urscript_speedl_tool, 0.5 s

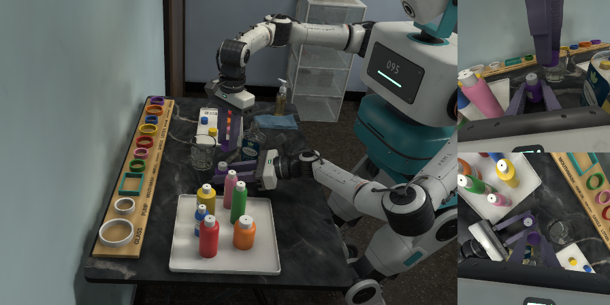R 36 590 913, 0 100 0, -69 0 72, 33. L 21 677 875, -92 34 18, 20 0 98, 37. Base. Camera 710, 4 56 82, 100 -7 0

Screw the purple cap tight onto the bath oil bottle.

speedl(in_tool([0.023, -0.035, 0.007, 0.00, -0.01, -0.07]), a=5) # right
rq_move(212) # right
speedl(in_tool([-0.006, -0.001, 0.002, 0.00, 0.00, 0.00]), a=5) # left
rq_move(200) # left
set_base([0.000, 0.000, 0.000])
